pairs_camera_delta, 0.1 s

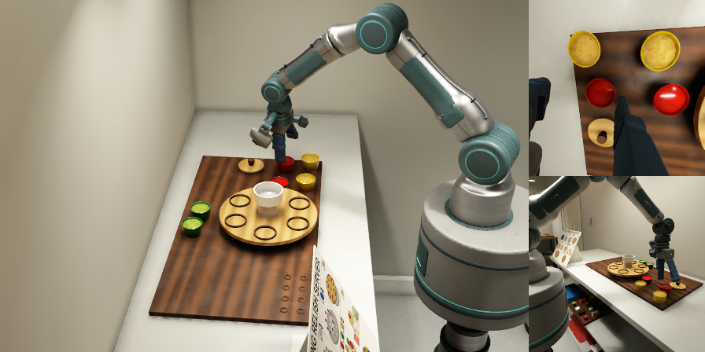R 51 -58 2136, 5 78 62, -39 59 -71, 90. Base. Camera 2026, 0 -85 -53

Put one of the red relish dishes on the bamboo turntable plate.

position x=+0 y=+8 z=+6 grip=-21 | base forward=+0 left=+0 turn_left=+0.0
